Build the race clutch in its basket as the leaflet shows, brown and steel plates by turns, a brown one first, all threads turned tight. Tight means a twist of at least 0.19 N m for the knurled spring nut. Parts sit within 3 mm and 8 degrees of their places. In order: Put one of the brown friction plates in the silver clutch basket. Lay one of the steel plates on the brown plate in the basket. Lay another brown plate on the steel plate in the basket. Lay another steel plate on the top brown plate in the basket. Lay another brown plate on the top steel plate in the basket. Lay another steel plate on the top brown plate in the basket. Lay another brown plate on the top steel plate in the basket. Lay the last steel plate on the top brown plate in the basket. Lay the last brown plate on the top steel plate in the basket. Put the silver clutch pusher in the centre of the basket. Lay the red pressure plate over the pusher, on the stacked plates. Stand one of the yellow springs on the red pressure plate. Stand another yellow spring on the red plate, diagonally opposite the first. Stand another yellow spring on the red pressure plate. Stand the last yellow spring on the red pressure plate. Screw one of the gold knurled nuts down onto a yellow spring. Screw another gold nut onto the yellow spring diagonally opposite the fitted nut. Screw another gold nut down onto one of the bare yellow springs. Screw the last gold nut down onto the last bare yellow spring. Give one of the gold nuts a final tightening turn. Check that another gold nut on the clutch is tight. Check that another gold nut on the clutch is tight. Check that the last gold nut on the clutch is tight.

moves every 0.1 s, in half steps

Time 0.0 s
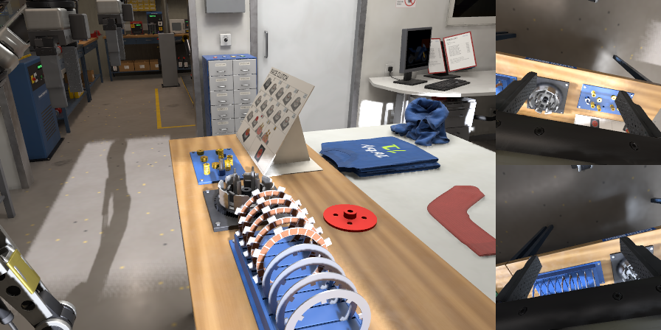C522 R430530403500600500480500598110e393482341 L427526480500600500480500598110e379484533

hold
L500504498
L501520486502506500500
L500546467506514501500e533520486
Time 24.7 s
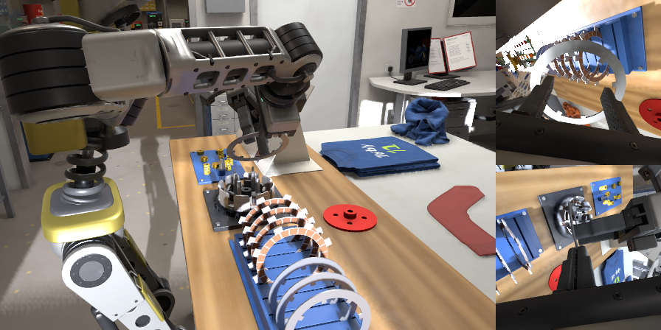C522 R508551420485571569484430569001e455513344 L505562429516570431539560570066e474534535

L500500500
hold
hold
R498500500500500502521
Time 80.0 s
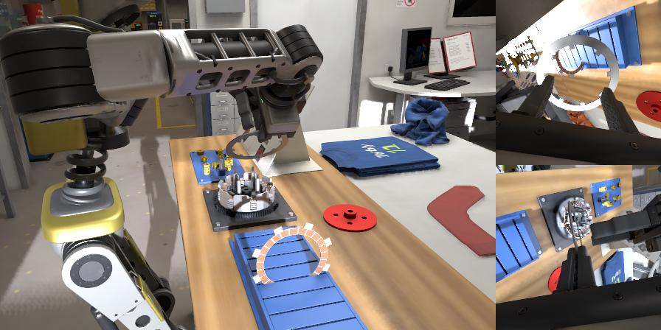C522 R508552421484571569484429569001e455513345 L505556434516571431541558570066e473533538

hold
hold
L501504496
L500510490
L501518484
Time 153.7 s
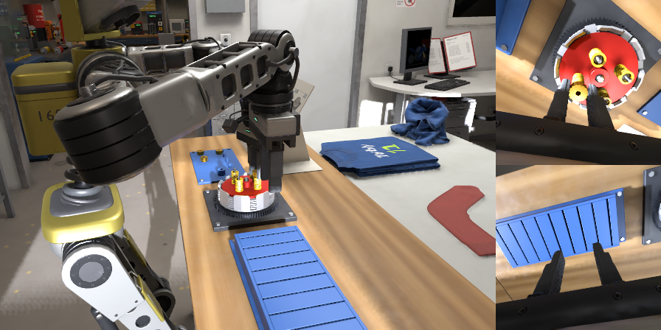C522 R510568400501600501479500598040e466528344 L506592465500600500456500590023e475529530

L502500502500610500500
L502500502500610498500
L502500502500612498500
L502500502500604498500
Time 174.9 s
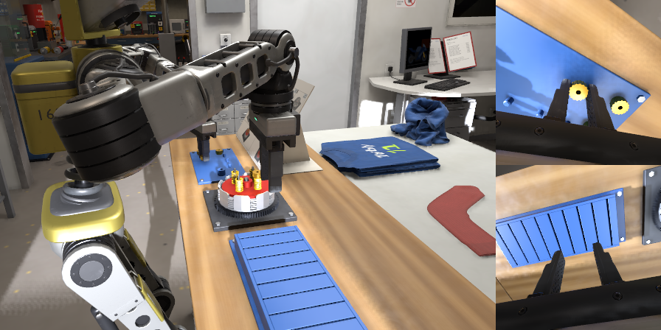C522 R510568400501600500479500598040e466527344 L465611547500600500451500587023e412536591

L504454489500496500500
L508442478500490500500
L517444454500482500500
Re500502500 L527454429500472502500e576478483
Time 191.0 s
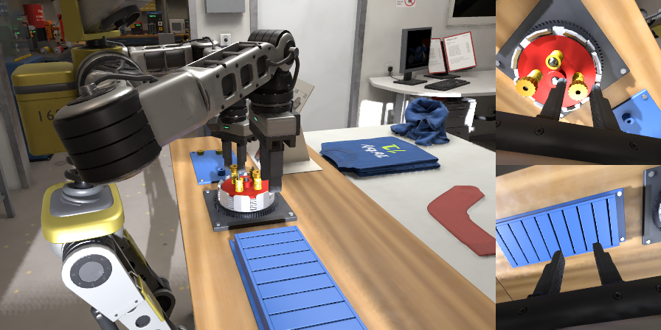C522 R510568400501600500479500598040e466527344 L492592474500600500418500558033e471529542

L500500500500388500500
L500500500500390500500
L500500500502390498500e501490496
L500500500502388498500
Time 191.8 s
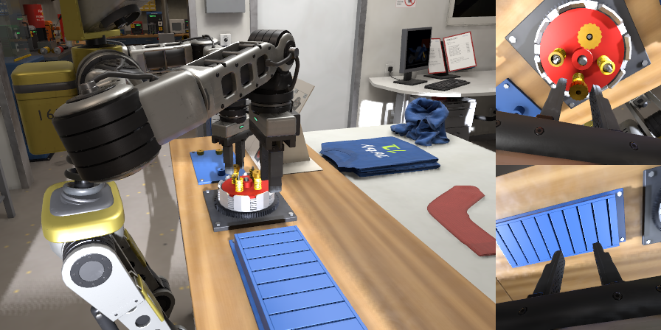C522 R510568400501600500479500598040e466527344 L492592474500600500451500413033e471528542

L500500500500388500500
L500500502500388500500
L500500500500390500500
L500500500502390500500e500486498
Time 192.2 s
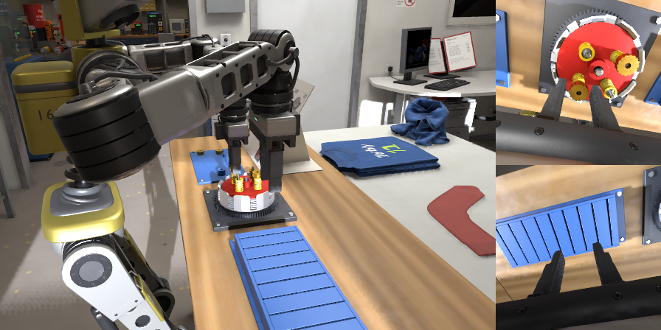C522 R510568400501600500479500598040e466527344 L492592474500600500531500405033e471527542

L500500500502388500500
L500500500500404498467
L500500500500482500500
L498500500500564500500
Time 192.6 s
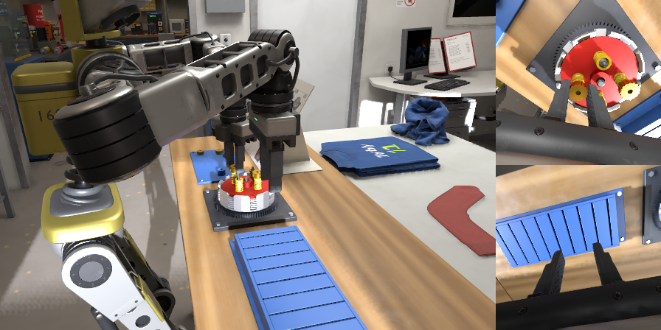C522 R510568400501600501479500598040e466527344 L492592474500600500563500423024e471525542

L498500500500604500500
L498500500500612502500
L498500500500612502500
L498500500500612502500
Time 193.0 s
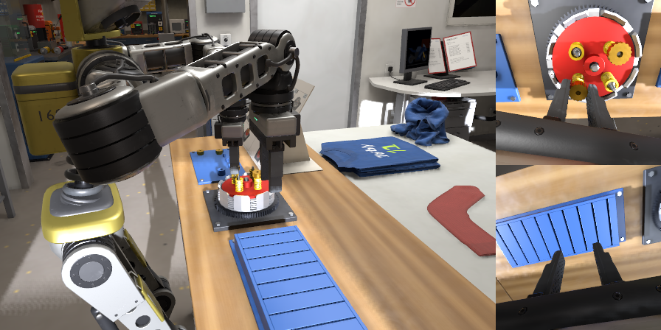C522 R510568400501600501479500598040e466527344 L492592474500600500486500401024e471527542

L498500500500612500500
L498500502500612500500
L498500502500612500500
L498500502502610502500
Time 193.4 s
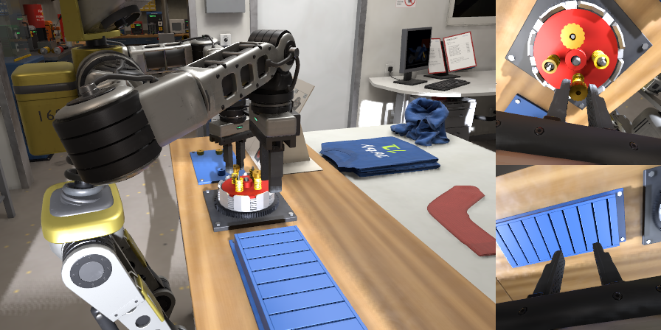C522 R510568400501600501479500598040e466527344 L492592474500600500417500444024e471528542

L498500502502610502500
L498500502500612500500
L498500502500612500500
L500500502500612500500
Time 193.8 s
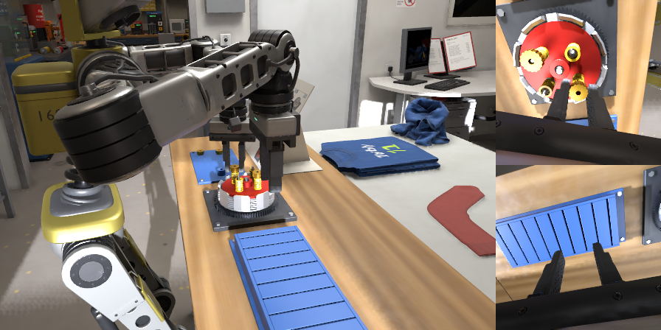C522 R510568400501600501479500598040e466527344 L492592474500600500403500524024e471528542

L500500502502612500500
L500500502502610500500
L500500502500610502500
L500500502500612502500
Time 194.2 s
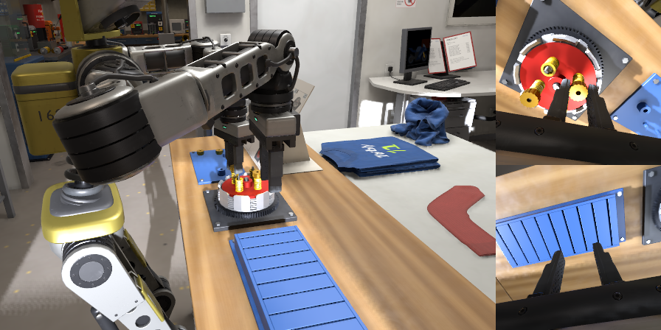C522 R510568400501600501479500598040e466527344 L492592474500600500453500588024e471529542

L500500502500612500500
L500500502502610500500
L500500502502610500500
L500500502500612500500
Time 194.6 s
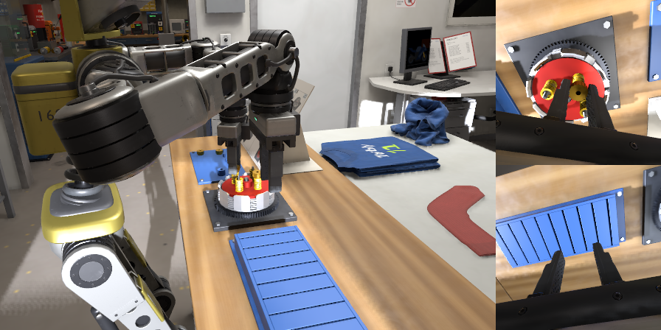C522 R510568400501600501479500598040e466527344 L492592474500600500534500594024e471530542

L500500500500612500500
L500500500500604500500
L500500500500564500500
L500500500500524500500
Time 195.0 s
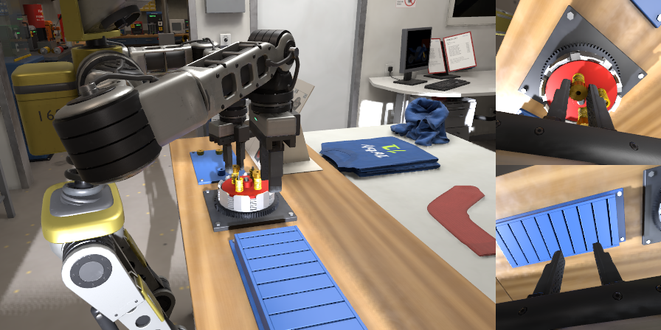C522 R510568400501600500479500598040e466527344 L492592474500600500581500559024e471530542

hold
hold
L500500500500452500510
L500500500500406500500
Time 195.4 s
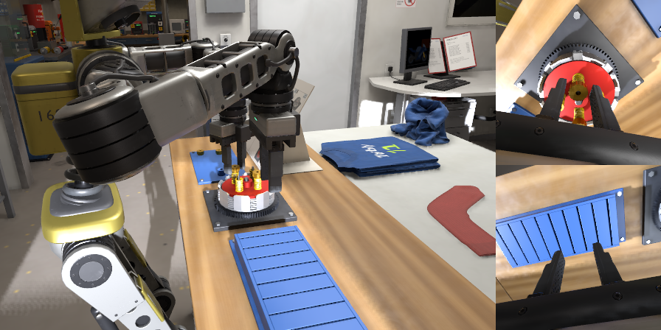C522 R510568400501600500479500598040e466527344 L492592474500600500565500576034e471530542

L500500500500390500500
L500500500500390500500
L500500500500388500500e501492496
L500500500500388500500
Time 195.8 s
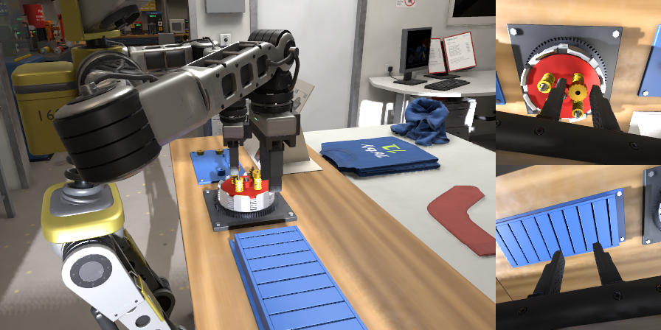C522 R510568400501600500479500598040e466527344 L492592474500600500488500599034e471529542

L500500500500390500500
L500500500500390500500
L500500500500388500500
L500500500500388500500
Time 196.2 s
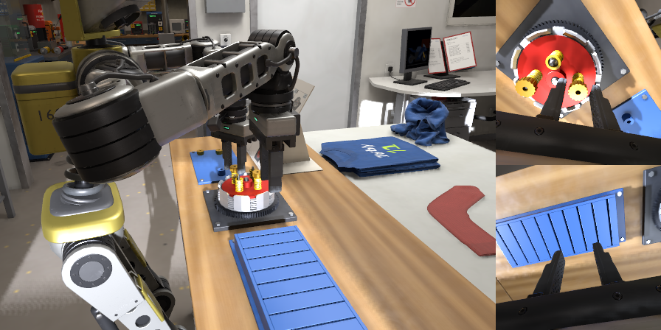C522 R510568400501600500479500598040e466527344 L492593474500600500418500558034e471529542

L500500500500388498500
L500500500500390498500
L500500500500390500500
L500500500500388500500
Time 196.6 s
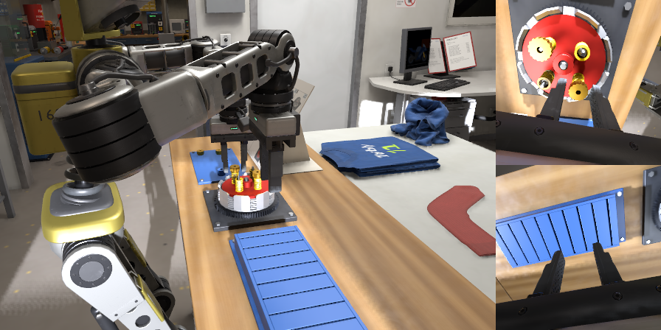C522 R510568400501600500479500598040e466527344 L492593474500600500402500478034e471529542

L500500500500388500500
L500500500500390500500
L500500500500390500500
L500500500500388500500e500488498
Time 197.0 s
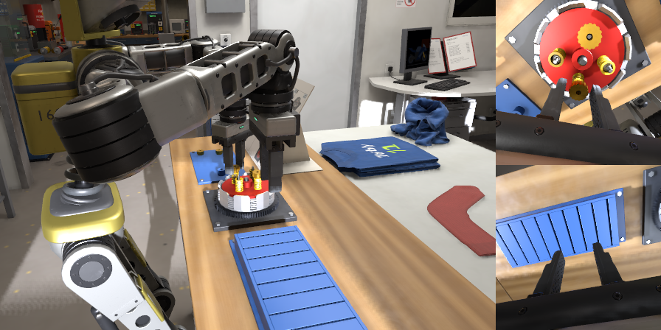C522 R510568400501600500479500598040e466527344 L492593474500600500451500413034e471528542

L500500500500388500500
L500500500500390500500
L500500500500390500500
L500500500502388500500
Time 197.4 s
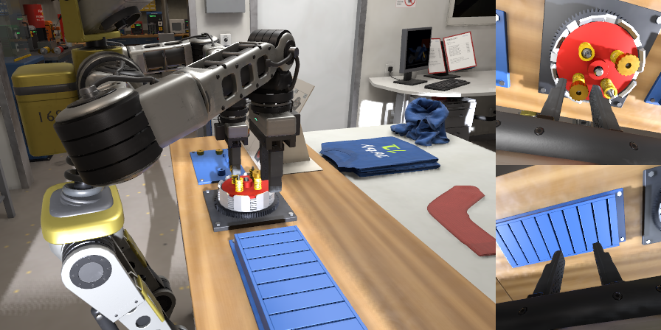C522 R510568400501600501479500598040e466528344 L492593474500600500532500405034e471526542

L500500500502388500500
L500500500500404500466
L500500500500482500500
L500500500500564500500
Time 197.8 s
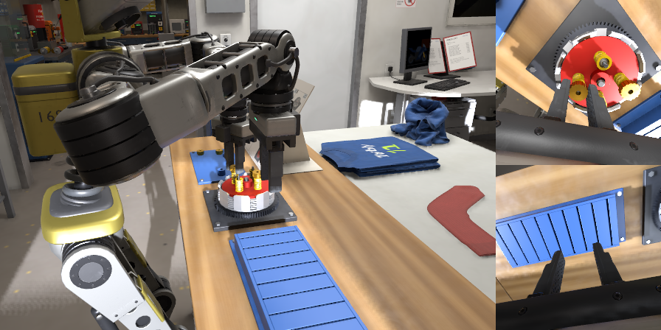C522 R510568400501600501479500598040e466528344 L492593474500600501563500423024e471526541

L500500500500604500500
L500500500500612500500
L500500500500612500500
L500500500500610500500
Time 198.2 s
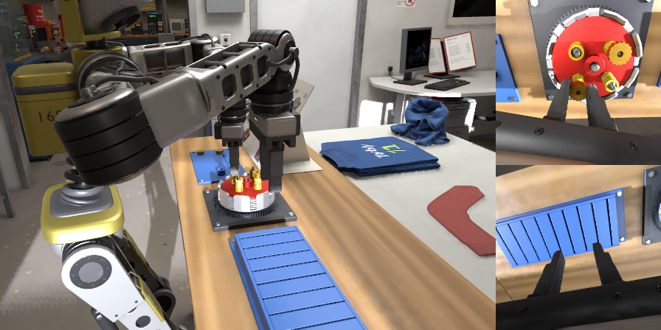C522 R510568400501600500479500598040e466528344 L492593474500600500486500401024e471527542

L500500500500610500500
L498500500500612502500
L498500502500612502500
L500500502500612500500
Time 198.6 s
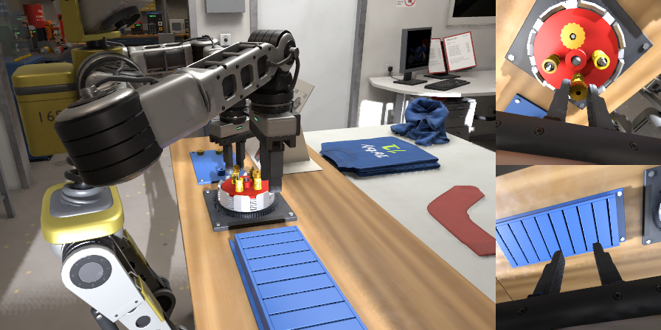C522 R510568400501600501479500598040e466528344 L492593474500600500417500444024e471528542

L500500502500612500500
L500500502500610500500
L500500502500610502500
L500500502500612502500
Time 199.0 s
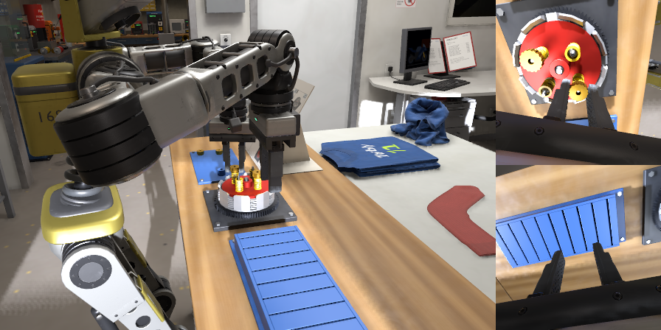C522 R510568400501600501479500598040e466528344 L492593474500600500403500524024e471529542

L500500502500612500500
L500500502500610500500
L500500502500610500500
L500500502500612500500
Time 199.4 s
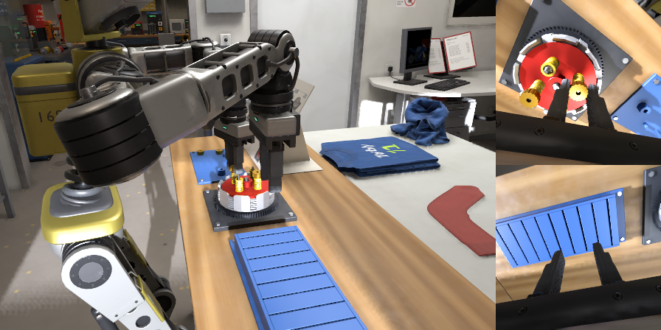C522 R510568400501600501479500598040e466528344 L492593474500600500453500588024e471530542

L500500502502612500500
L500500502502610500500
L500500502500610500500
L500500502500612502500
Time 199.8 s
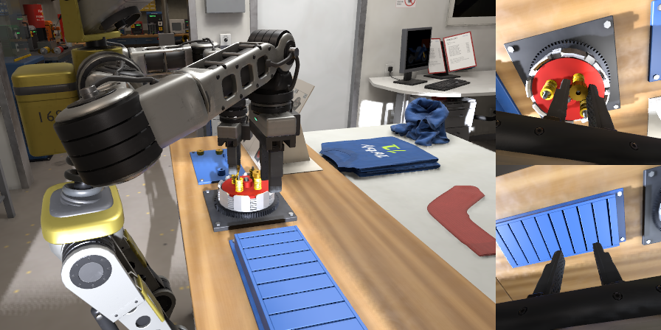C522 R510568400501600501479500598040e466528344 L492593474500600500534500594024e471530543

L500500502502612500500
L500500500500604500500
L500500500500564500500
L500500500500524500500
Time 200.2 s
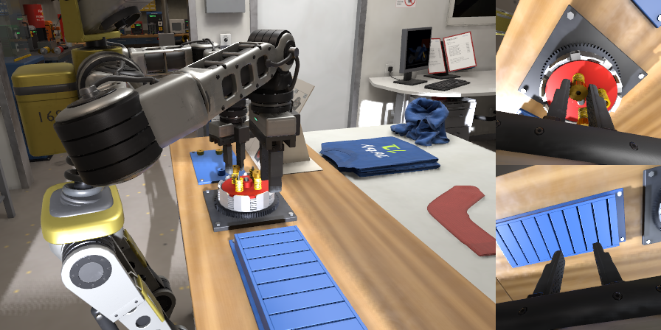C522 R510568400501600500479500598040e466528344 L492593474500600500581500559024e471530542

hold
hold
L500500500500452500510e500492500
L500500500500406500500
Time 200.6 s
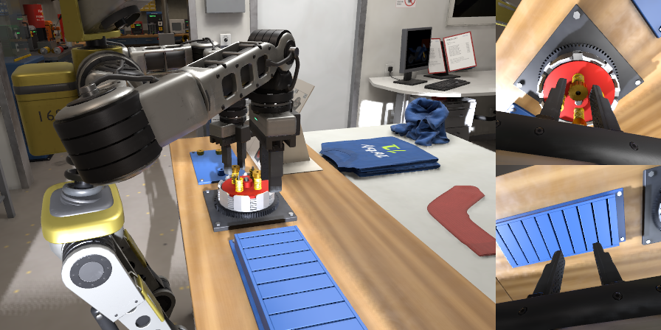C522 R510568400501600500479500598040e466528344 L492593474500600500565500576034e471530542

L500500500500390500500
L500500500500390500500
L500500500500390500500
L500500500500388500500
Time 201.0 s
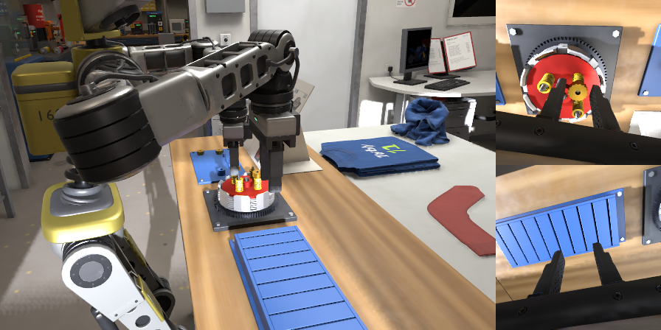C522 R510568400501600500479500598040e466527344 L492593474500600501488499599034e471529542

L500500500500388500500
L500500500500390498500
L500500500500390498500
L500500500500388500500
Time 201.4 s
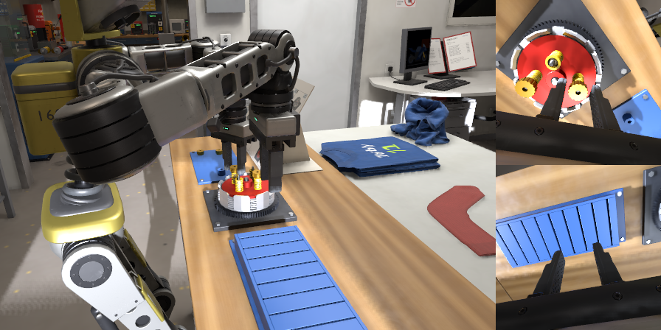C522 R510568400501600500479500598040e466527344 L492593474500600501418500558034e471529542

L500500500500388500500
L500500500500388500500
L500500500500390498500
L500500500500390498500e500490500
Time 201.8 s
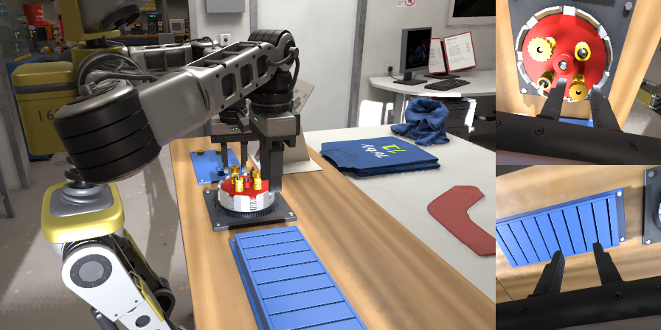C522 R510568400501600501479500598040e466527344 L492593474500600500402500478034e471529542

L500500500500388500500
L500500500500388500500
L500500500500390500500
L500500500500390500500
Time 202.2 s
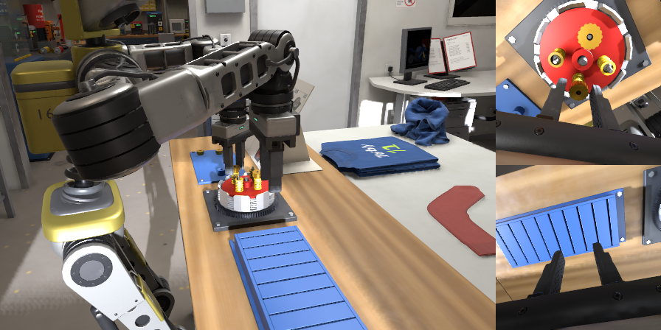C522 R510568400501600500479500598040e466527344 L492593474500600500451500413034e471528542

L500500500500388498500
L500500500500388498500
L500498500500388500500
L500500500500388500500
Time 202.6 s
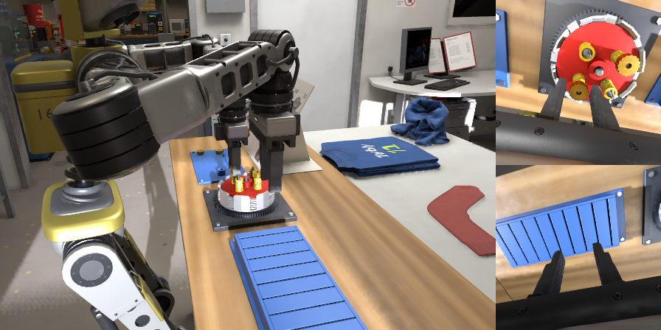C522 R510568400501600500479500598040e466527344 L492593474500600500532500405034e471527542

L500500500500390500500
L500500500500406500466
L500500500500482500500
L500500500500564500500
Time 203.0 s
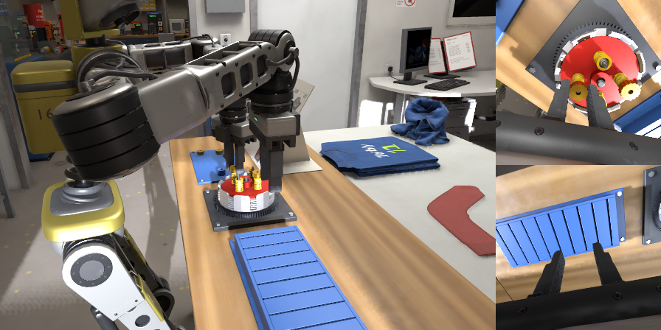C522 R510568400501600500479500598040e466527344 L492593474500600500563500423024e471527542

L500500500500604500500
L498500500500610500500
L498500500500610502500
L498500500500612502500
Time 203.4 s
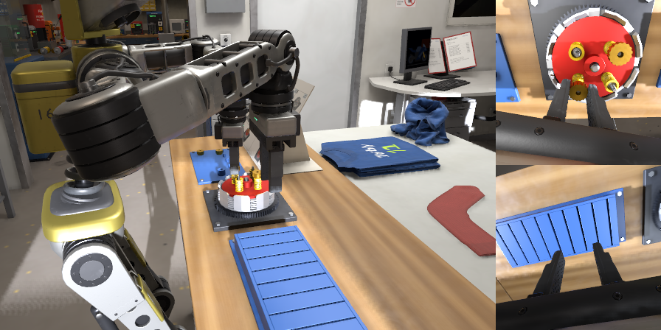C522 R510568400501600500479500598040e466527344 L492593474500600500486500401024e471528542

L498500500500612500500
L498500502500612500500
L498500502500612500500
L498500502502612500500
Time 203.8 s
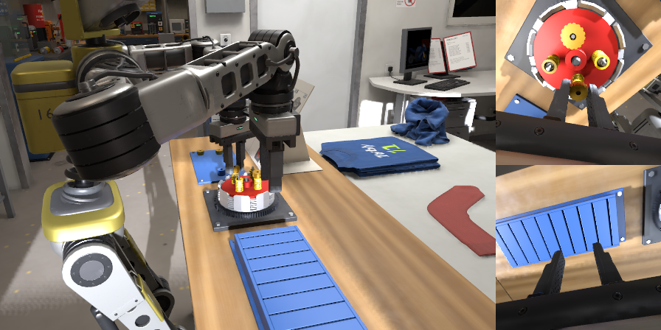C522 R510568400501600501479500598040e466527344 L492593474500600500417500444024e471529542

L498500502502612500500
L500500502502612500500
L500500500500612502500
L500500500500612502500
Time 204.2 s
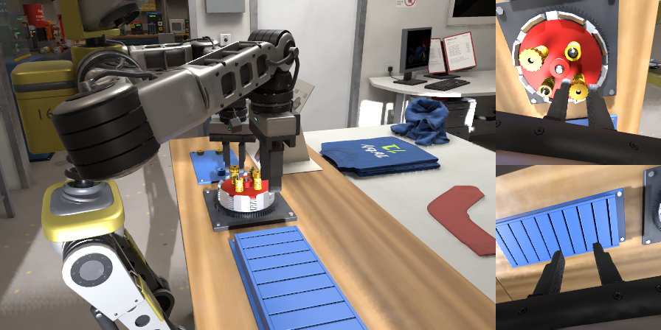C522 R510568400501600500479500598040e466527344 L492593474500600500403500524024e471529542

L500500500500612500500
L500500500500612500500
L498500500500612502500
L498500500500614502500
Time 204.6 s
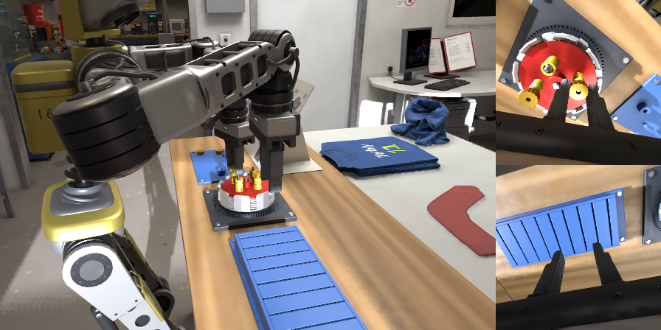C522 R510568400501600500479500598040e466527344 L492593474500600500452500588024e471529542

L498500500500614500500
L498500500500614500500
L498500500500614502500
L500500502502612502500
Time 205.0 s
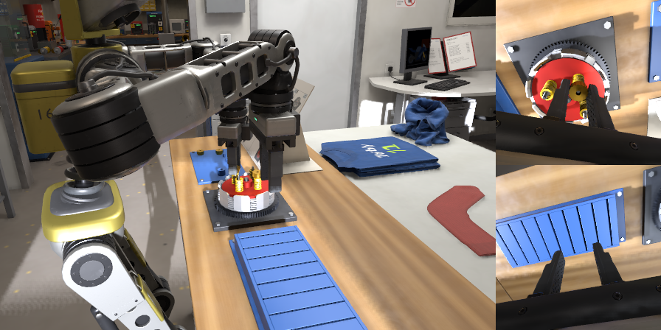C522 R510568400501600500479500598040e466527344 L492593474500600500533500594024e471530542

L500500502500614500500
L500500500500606500500
L500500500500566500500
L500500500500526500500
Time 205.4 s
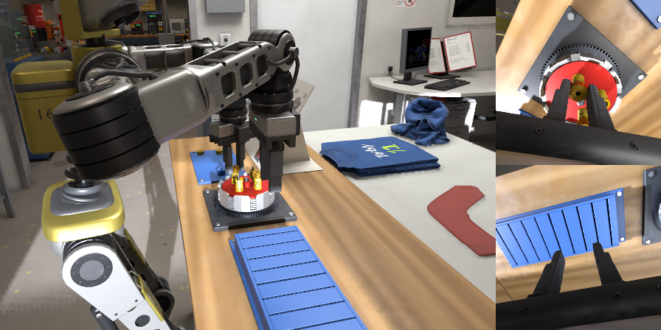C522 R510568400501600500479500598040e466527344 L492593474500600500581500559024e471530542

hold
hold
L500500500500500500511
hold
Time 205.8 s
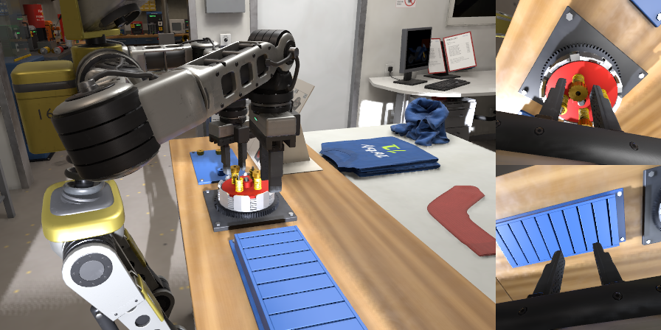C522 R510568400501600500479500598040e466527344 L492593474500600500581500559034e471530542

hold
hold
L500500500500492500500
L500500500500454500500
L500500500500412500500
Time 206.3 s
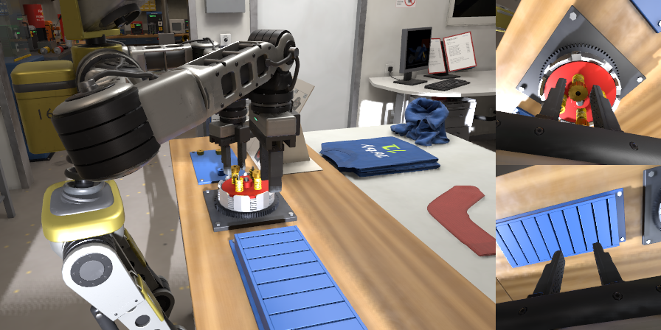C522 R510568400501600500479500598040e466527344 L492593474500600500572500570034e471530542

L500500500500394498500
L500498500500398498500
L500490500500434500500
L500478502
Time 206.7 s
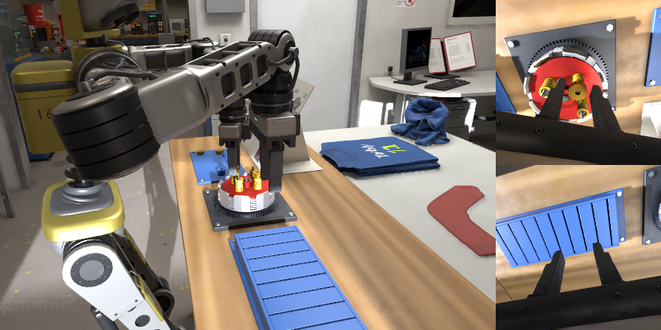C522 R510568400501600500479500598040e466527344 L492592474500600500513500599034e471529542

L502466510500494500500
L503460524500492500500
L503468546500482500500
L504484571500474500500
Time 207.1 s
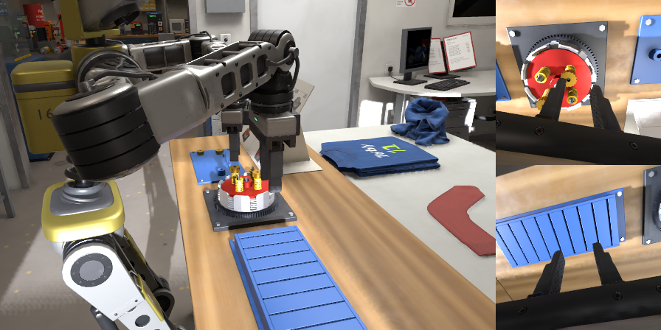C522 R510568400501600501479500598040e466527344 L493585479500600500504500600034e469525547

L501498587500470500500
L495506595500466500500
L486514595500464500500e449500571
L480518594500464502500e444502568
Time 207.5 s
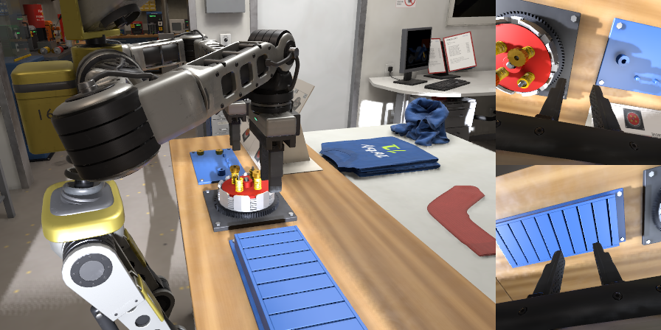C522 R510568400501600501479500598040e466527344 L491586499501600500479500598034e459525564

L478520592500466502500e438504568
L476520593500466500500e435508562
L476520595502464500500
L476522595502464500500
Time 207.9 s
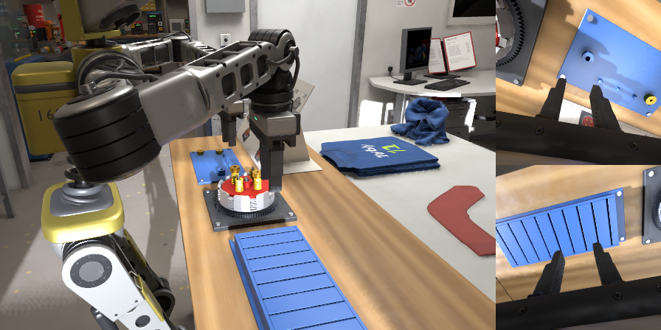C522 R510568400501600501479500598040e466527344 L486590520500600500453500588034e445527578

L478522592500464500500
L478520592500464500500
L476520595500464500500
L476520593500466502500
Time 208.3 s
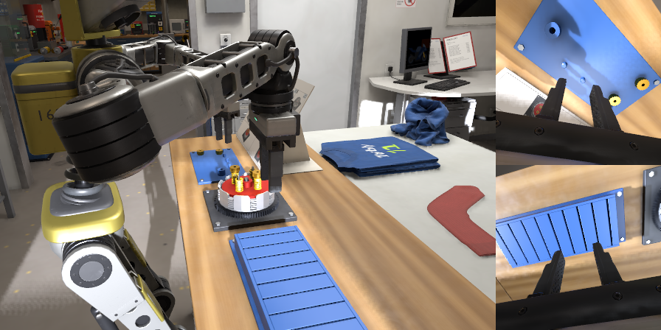C522 R510568400501600501479500598040e466527344 L481594540500600500431500572034e427530588

L478522592502466502500
L479524588502466500500
L480528573500466500500
L485532556500468500500
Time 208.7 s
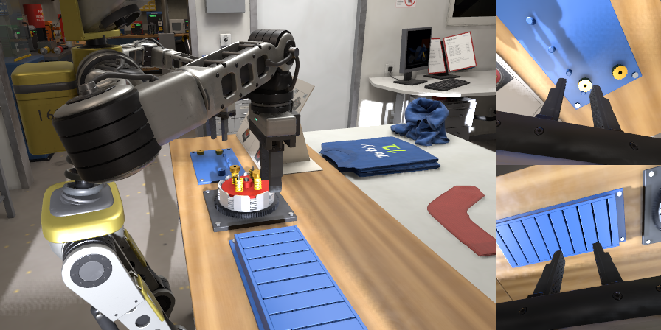C522 R510568400501600501479500598040e466527344 L476600559500600500415500552034e413532591

L492530532502478500500e484502503
L498524513502486500500
L501512504
L500504500500498500500
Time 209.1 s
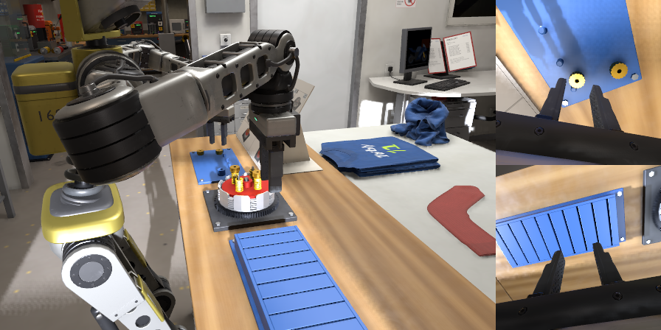C522 R510568400501600501479500598040e466527344 L475605563500600501409500541034e411533592

hold
hold
L502508500
L502520500
L502530500498500500500
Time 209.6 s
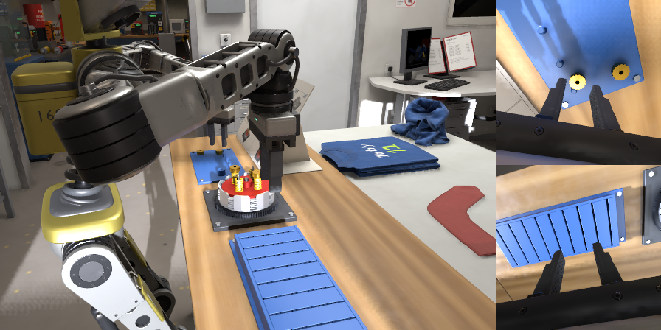C522 R510568400501600501479500598040e466527344 L476607563500600501409500541034e412534592

L502536498
L502530498
L500518500
hold
